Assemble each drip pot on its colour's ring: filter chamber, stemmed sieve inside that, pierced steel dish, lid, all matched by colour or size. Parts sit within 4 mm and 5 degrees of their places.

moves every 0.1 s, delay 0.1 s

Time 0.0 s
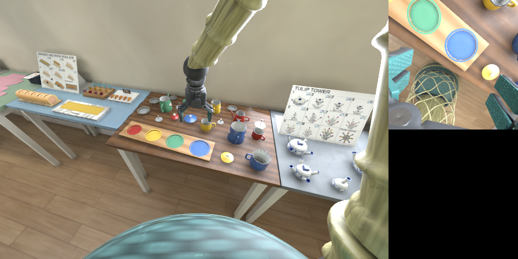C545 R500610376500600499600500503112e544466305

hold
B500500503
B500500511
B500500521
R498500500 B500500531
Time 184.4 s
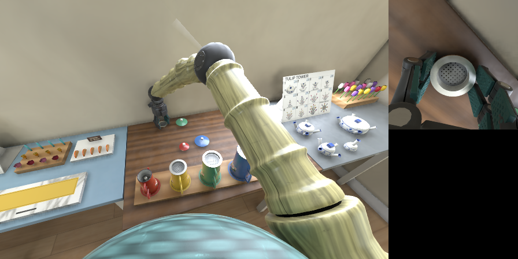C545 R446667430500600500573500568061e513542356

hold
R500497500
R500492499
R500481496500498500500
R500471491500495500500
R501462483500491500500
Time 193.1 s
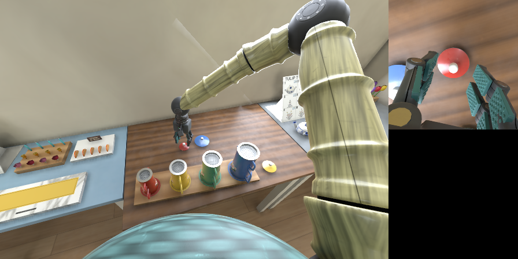C545 R484655383500600500405500533056e570520352

R499505499
R499510499
R499513499
R500511500
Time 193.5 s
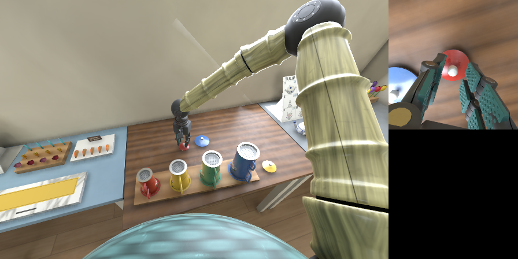C545 R484659383500600500405500533032e568521353

R500506500
hold
R500501500
R500501500500500500468
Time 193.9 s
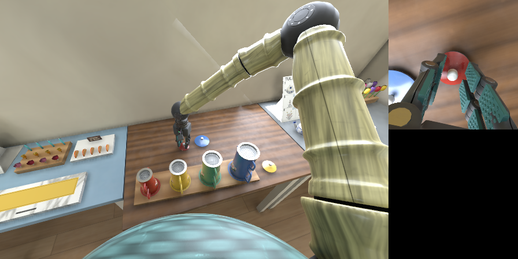C545 R484661383500600500405500533032e567522354

hold
hold
hold
hold
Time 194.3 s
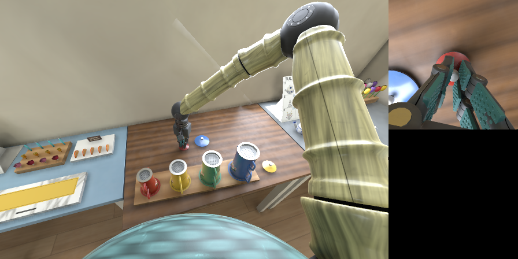C545 R484661383500600500405500532011e567522354

hold
R500496499
R499491498
R496481494e504490495
R492471488e504483491
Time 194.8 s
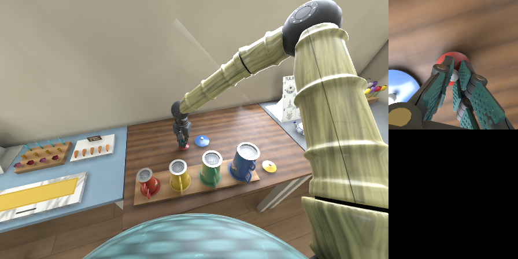C545 R483657381500600500405500533011e568519352

R487464479e500476487
R483461471e496472485
R481461467e493472484
R479463465e492473485
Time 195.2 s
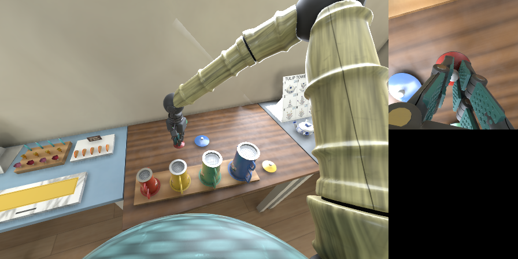C545 R476640370500600501405500532011e567507346

R478466464
R477469462
R475476459
R474484456e478484488
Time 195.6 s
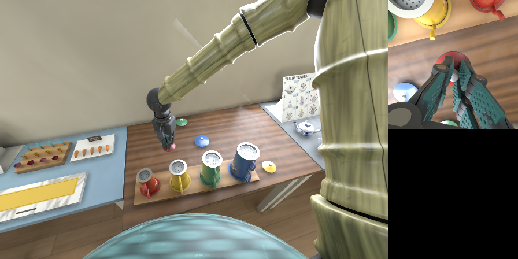C545 R466627353500600501405500532011e560496339

R473492455e474488491
R473497455e469490491
R474500455
R475501458
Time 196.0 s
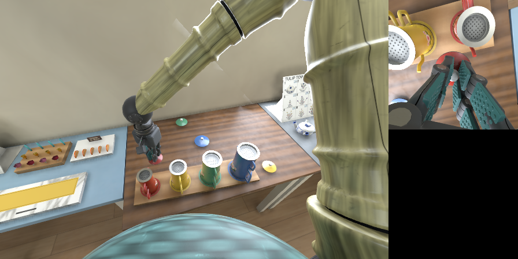C545 R454625333501600501405500532011e546490334

R480502466
R485502475
R491502486
R496502493
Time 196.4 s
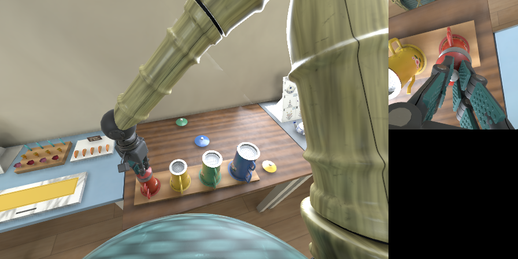C545 R447626322500600501405500532011e536488331

hold
hold
hold
hold
R501501503
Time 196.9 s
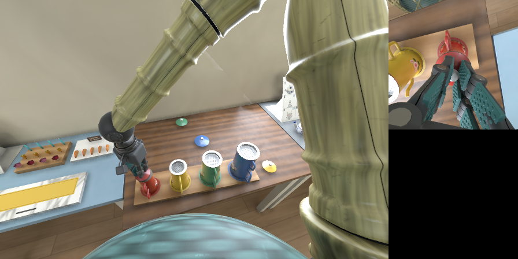C545 R447626321500600500405500532011e536488331

R501504505
R501508504
R500511501
R500509500
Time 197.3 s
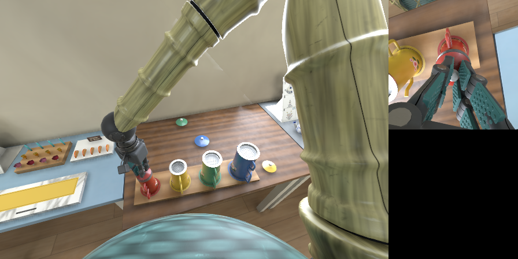C545 R447629323500600500405500532011e534490332

R500506500
hold
hold
hold
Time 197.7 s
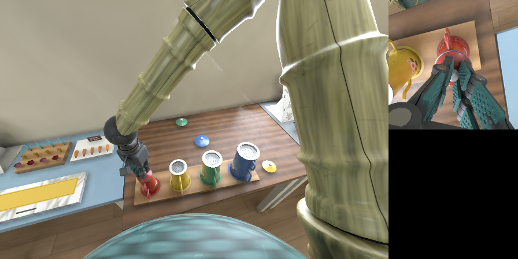C545 R447631323500600500405500532011e533490332

R500500500500500500517
Re502503503
hold
hold
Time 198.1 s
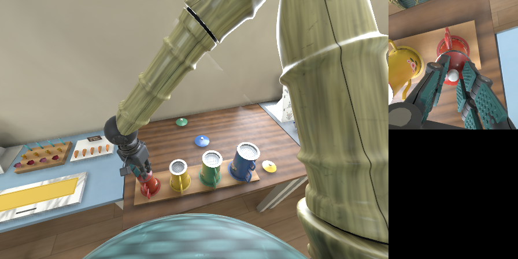C545 R447631323500600500405500532028e534491333

hold
hold
R500496500
R501491501
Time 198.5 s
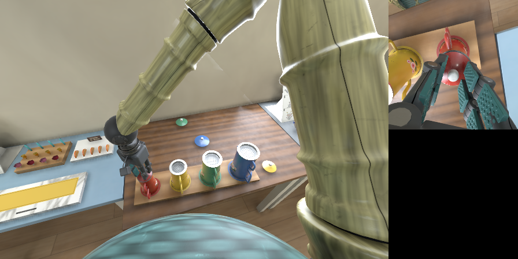C545 R447631323500600500405500532028e534490333

R505485505
R509483510500500500528
R517487519
R524494527
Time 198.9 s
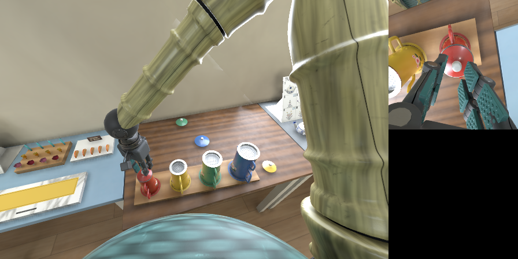C545 R450625326500600501405500532035e543489332

R529500534
R532504537e537511510
R534509539e537514511
R534513539e532515510
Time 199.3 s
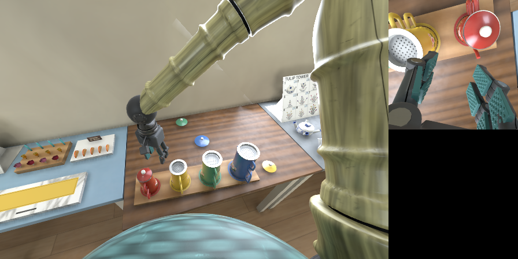C545 R464625341500600500405500532056e560493336

R533517538e528516510
R532521536
R532522536
R532522536
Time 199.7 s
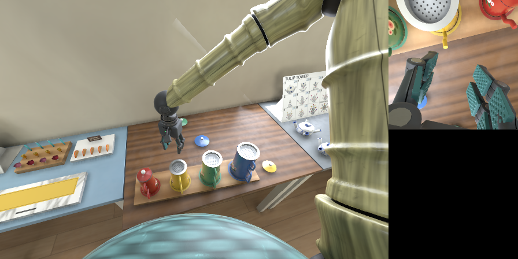C545 R479633358500600500405500532056e572501341

R532521536
R531522537e523522510
R531522537e523523509
R532522536e521522508
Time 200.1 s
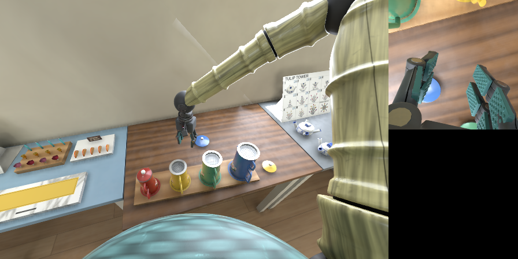C545 R493643374500600500405500532056e583511345

R531521535
R529520534
R524517528
R518512520
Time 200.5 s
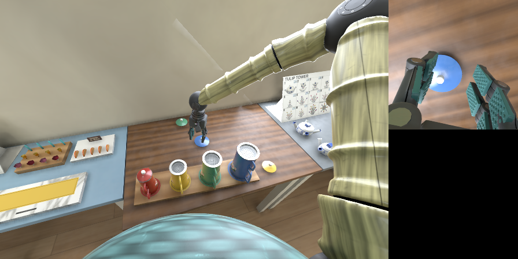C545 R507653389500600500405500533056e590520348

R510506511
R504502506
hold
hold
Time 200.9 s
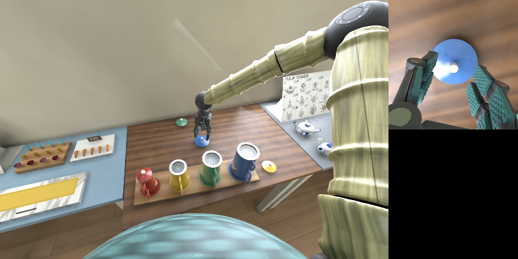C545 R511656394500600500405500533056e592521348

hold
R499501498500500500476
R498505497
R498510498e498508504
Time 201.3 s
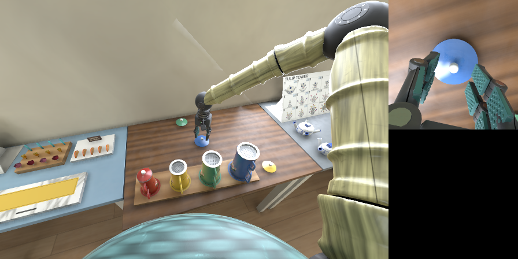C545 R511657394500600500405500532034e591522348

R499513499
R500511499
R500507500
hold
